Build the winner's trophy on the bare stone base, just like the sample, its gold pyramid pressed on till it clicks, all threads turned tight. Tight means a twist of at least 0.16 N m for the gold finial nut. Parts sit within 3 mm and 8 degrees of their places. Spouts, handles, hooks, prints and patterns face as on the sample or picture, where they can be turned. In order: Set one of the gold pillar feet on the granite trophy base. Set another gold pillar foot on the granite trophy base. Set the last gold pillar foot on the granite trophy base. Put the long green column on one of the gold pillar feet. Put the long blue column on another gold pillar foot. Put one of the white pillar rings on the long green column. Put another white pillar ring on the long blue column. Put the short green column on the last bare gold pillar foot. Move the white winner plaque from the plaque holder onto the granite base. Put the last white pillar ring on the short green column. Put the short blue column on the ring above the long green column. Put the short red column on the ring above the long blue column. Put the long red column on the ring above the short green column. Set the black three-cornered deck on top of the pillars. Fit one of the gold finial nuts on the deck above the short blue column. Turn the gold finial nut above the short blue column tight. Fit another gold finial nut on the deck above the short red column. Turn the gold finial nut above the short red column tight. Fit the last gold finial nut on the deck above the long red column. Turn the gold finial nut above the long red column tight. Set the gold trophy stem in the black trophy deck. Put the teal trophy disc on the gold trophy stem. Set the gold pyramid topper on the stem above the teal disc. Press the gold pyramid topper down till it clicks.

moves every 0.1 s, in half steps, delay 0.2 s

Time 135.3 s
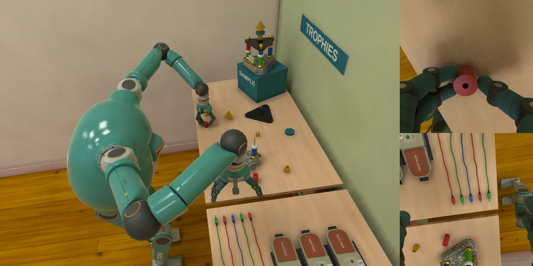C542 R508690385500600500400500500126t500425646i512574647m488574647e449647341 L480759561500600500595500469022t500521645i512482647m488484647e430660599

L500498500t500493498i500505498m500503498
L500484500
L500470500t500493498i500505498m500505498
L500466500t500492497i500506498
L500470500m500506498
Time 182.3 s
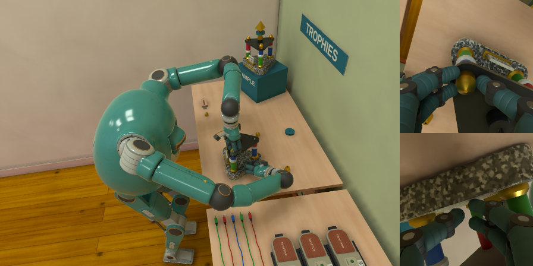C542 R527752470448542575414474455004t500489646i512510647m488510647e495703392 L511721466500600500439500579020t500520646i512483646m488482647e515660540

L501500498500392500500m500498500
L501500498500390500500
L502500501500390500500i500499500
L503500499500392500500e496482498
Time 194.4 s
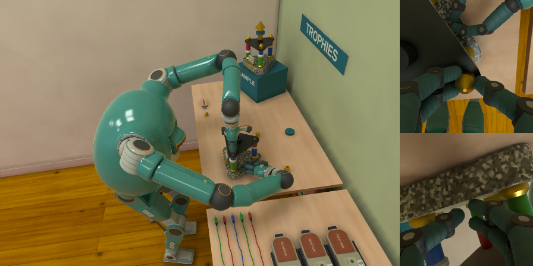C542 R527752470448541575415474455004t500489646i512510647m488510647e495703393 L512721466500600501475501403014t500516645i512486646m488485646e514653539

L498500499500610500500
L498500499499610502500
L498500499499608502500
L497500501499608502500
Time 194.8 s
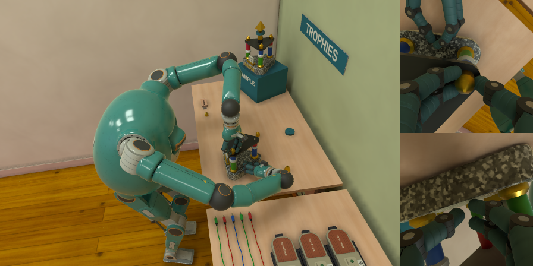C542 R527752470448541575415474455004t500489646i512510647m488510647e495703393 L511721466500600501412500453013t500516645i512486646m488485646e514656540

Ri500493498 L499500502500608500500e501506503
L500500500500608500500
L500500500499610502500
L500500500499608502500
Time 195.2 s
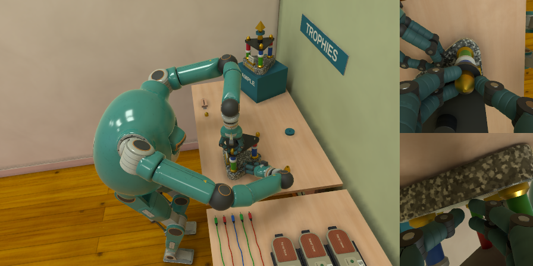C542 R527752470448541575415474455004t500489646i512510647m488510647e495703393 L511722466500600500405500532014t500516645i512487646m488485646e514658540

L500500500500608500500
L500500500500600500500
L500500500499564502500
hold
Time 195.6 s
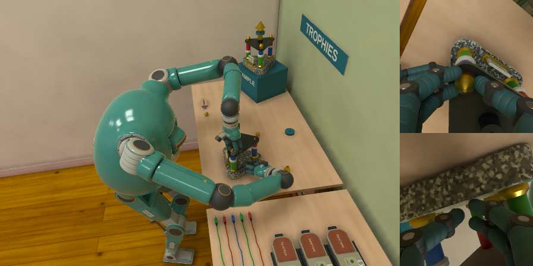C542 R527752470448541575415474455004t500489646i512510647m488510647e495703393 L511722466500600500458500591013t500517645i512487646m488485646e515662541

L501500498500504500500
hold
hold
L501500498500494500500t500490496i500508497m500509497e499490497
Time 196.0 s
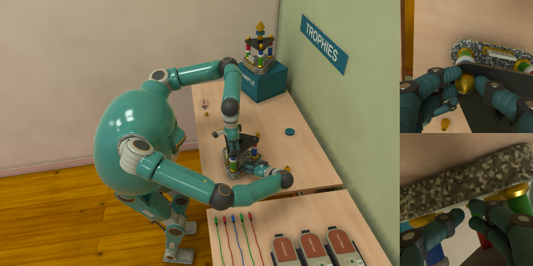C542 R527752470448541575415474455004t500489646i512510647m488510647e495703393 L511722466500600500477500597013t500517645i512487646m488485646e515662541

Ri500493497 L501500498500488500500t500496499i500503499m500503499
L501500498500478500500t500501500i500499500m500499500
L500500500500464500500t500502500i500498500m500498500
L500500500500436500500t500503500i500496500m500496500
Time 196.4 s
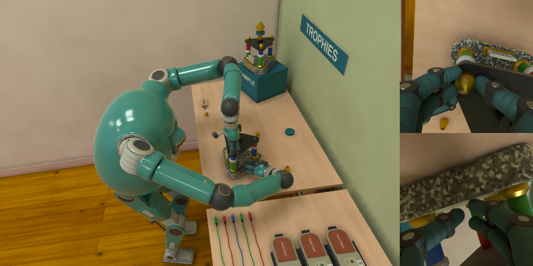C542 R527752470448541575415474455004t500489646i512510646m488510647e495704393 L511722466500600500471500596015t500518645i512487646m488485646e515661541

L501500498500408500500t500503500i500496500m500496500
Ri500493498 L501500498502398501500i500496500m500497500
L501502498502396501500i500496500m500498500e498488495
L503502499500396500500m500498500
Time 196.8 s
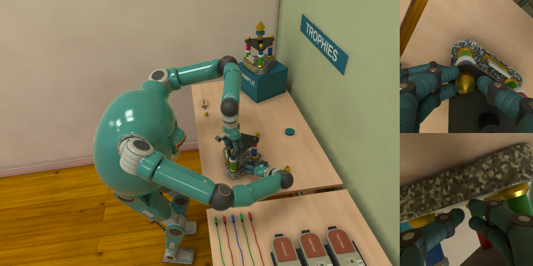C542 R527752470448541575415474455004t500489646i512510646m488510647e495704393 L511721466500600500425500567022t500521646i512483646m488481646e515660540

L503500499498394499500t500501500i500497500
L501500498500394500500e497486501
L503500499500394500500
L503500499500396500500
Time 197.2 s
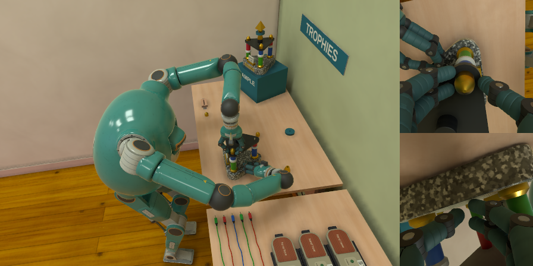C542 R527752470448541575415474455004t500489646i512510646m488510647e495703393 L511721466500600500400500493026t500522646i512479646m488479647e514657540

L502502501500396500500
L503500499500394500500e496482498
L503500499500396500500
L504500500500396500500
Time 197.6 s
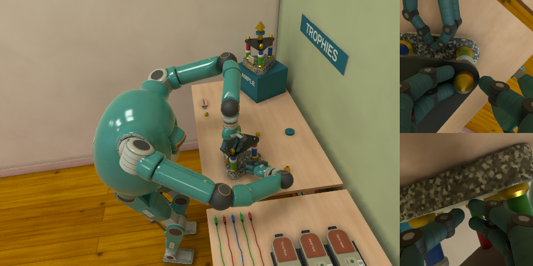C542 R527752470448541575415474455004t500489646i512510646m488510647e495703393 L511721466500600500435500424027t500523646i512478646m488478647e514654540

L504502502500394500500
L502500501500396500500e496482498
L502500501500396500500
L502500501500394500500
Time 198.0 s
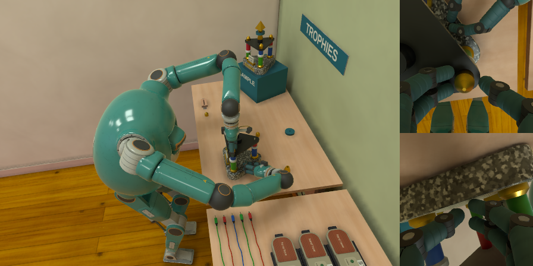C542 R527752470448541575415474455004t500489646i512510646m488510647e495703393 L511721466500600500509500400027t500523646i512478646m488478647e513651539

L502500501500402500500
Ri500493498 L502502501500440500500
L503500499500480500500
hold
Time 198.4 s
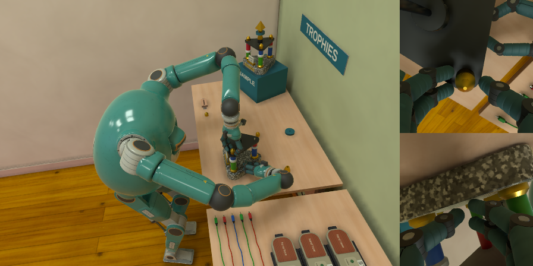C542 R527752470448541575415474455004t500489646i512510646m488510647e495704392 L511721466500600500573500432027t500523646i512478646m488478647e512648539

hold
Lt500496500i500503500m500504500
L501502503500504500500t500495500i500504500m500505500
L501502503500508500500t500495500m500505500
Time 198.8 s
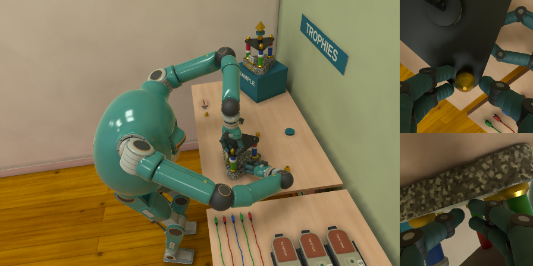C542 R527752470448541575415474455004t500489646i512510647m488510647e495704392 L512721466501600500575500434026t500522646i512479646m488479647e512648539

L502500501500510500500t500495500i500504501m500505500
L502500501502518501500t500500499i500504501m500505500e499498497
Ri500493498 L500500500502532501500t500501499i500504500m500502500
L501500498500562500500i500506500m500499500
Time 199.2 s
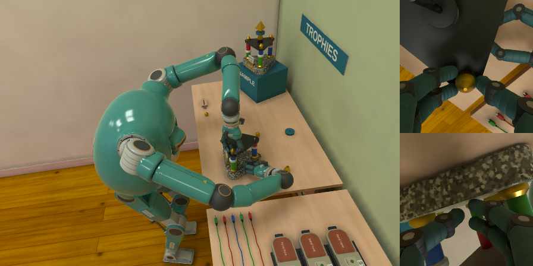C542 R527752470448541575415474455004t500489646i512510647m488510647e495704393 L512721466500600500569500428017t500518646i512483647m488484647e512648539

L501502498499592502500i500506500
L501502498499604502500t500495498i500504498m500505498
L501502498500606500500t500489497i500508496m500510497e503510504
L499502497500606500500t500485494i500512494m500513495
